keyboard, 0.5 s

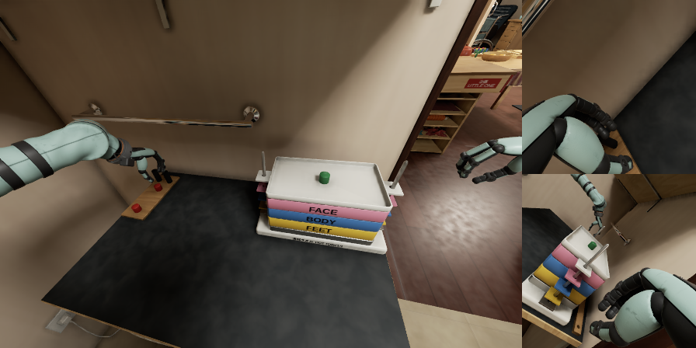R 418 286 300, -32 94 13, -84 -35 42, 14, tips 13 26 105, 18 53 105, 3 53 105. L -349 358 450, 1 100 -1, -26 0 -97, 34, tips 13 -16 104, 18 -62 105, 3 -63 105. Base. Head 14 24. Camera 484, -4 64 76, 100 7 0

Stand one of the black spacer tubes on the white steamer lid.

L> a33 f30 w76 q1
